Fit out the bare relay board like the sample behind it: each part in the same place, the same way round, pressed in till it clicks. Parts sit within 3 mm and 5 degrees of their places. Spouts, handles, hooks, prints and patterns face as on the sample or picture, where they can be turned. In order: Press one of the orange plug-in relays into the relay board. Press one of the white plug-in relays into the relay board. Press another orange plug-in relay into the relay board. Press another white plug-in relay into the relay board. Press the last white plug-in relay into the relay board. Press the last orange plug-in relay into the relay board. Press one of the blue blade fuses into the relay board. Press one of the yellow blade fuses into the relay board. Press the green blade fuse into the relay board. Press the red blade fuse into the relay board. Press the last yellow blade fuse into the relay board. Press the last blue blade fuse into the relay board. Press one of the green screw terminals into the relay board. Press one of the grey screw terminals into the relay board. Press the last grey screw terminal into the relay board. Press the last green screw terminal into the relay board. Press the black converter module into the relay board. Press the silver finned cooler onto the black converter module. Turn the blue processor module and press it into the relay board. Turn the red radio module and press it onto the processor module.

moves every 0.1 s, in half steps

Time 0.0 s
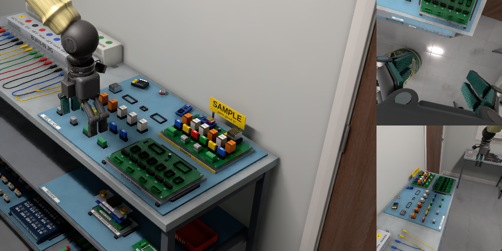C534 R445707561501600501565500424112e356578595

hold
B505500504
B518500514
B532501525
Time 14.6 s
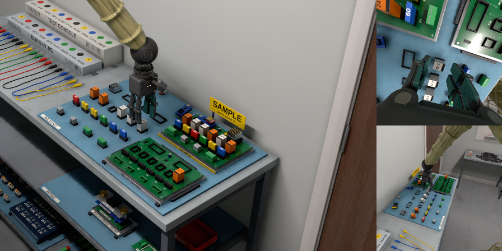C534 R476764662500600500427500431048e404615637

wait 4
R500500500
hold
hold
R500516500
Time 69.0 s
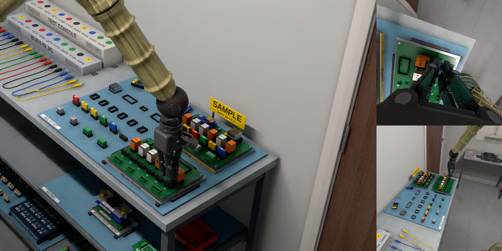C534 R500762585500600500427500431008e430608574

hold
hold
hold
R499510503500502500500
R499522503
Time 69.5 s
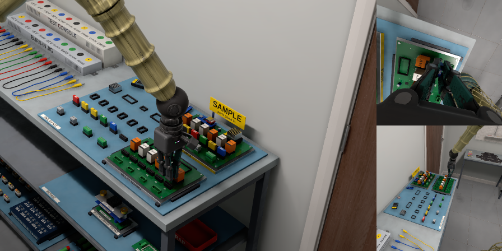C534 R500763585500600500427500432008e430609575

R499522504
R500512506
R497506503502500499500
R494506500
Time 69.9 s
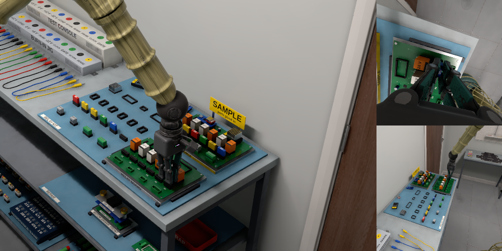C534 R500765585500600499427499432008e431610576

R497506497
R501506496
R504506499
R504508501
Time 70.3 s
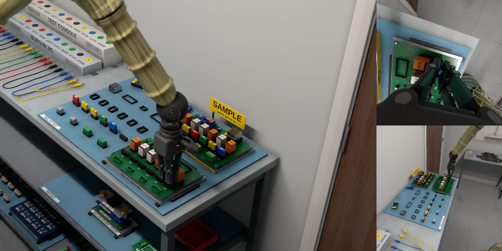C534 R500765585500600500427500432008e432611574

R503520501
R499532503
R499536503
R498540501
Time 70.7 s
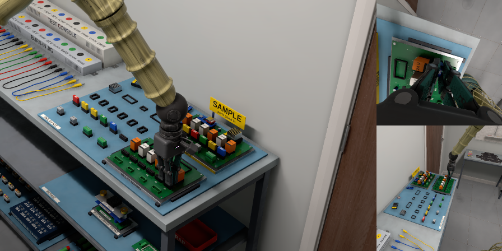C534 R500767585501600499427500432008e432612576

R500546500
R504506501500500500500
hold
hold
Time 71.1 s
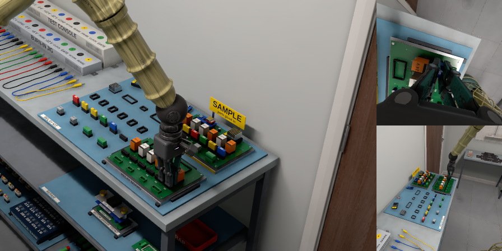C534 R500768585500600499427500432008e432612576

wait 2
R504504501
R503504501
R500502500
R500500500
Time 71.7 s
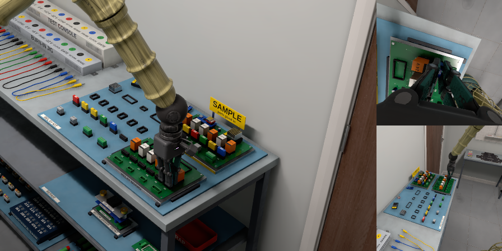C534 R500768585500600499427500432008e432612576

hold
R500498500500500500500
R500496500
hold
R500494500
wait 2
R500494500502500499510
